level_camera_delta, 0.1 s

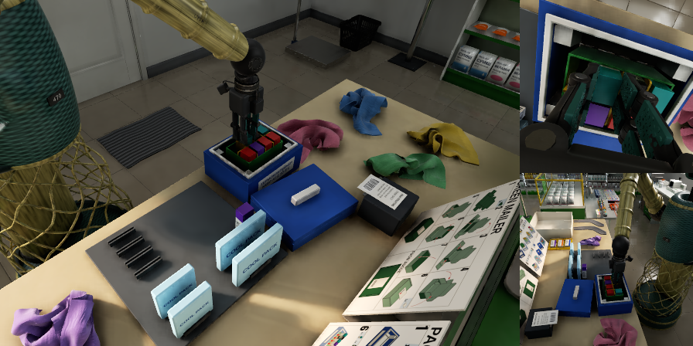R -7 613 796, 0 100 0, 68 0 73, 27. Base. Camera 756, 4 69 72, 100 -6 0

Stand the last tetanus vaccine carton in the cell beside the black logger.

R500500500500500500515 B500500500
